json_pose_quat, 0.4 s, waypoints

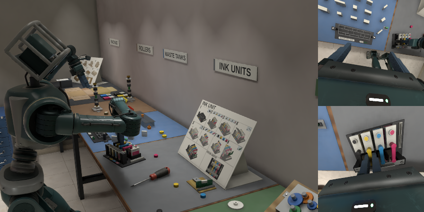R 398 49 74, 1 1 -100, 24 -97 -1, 9. L 316 387 319, 33 -16 -93, -2 -99 16, 110. Base. Camera -49 -1510 703, 38 89 -27, 92 -40 -4
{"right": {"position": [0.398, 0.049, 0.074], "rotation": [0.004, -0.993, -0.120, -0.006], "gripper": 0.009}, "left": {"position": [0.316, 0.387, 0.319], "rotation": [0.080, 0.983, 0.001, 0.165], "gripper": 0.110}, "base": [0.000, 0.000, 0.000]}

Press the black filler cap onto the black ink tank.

{"right": {"position": [0.397, 0.048, 0.074], "rotation": [0.006, -0.993, -0.120, -0.002], "gripper": 0.024}}
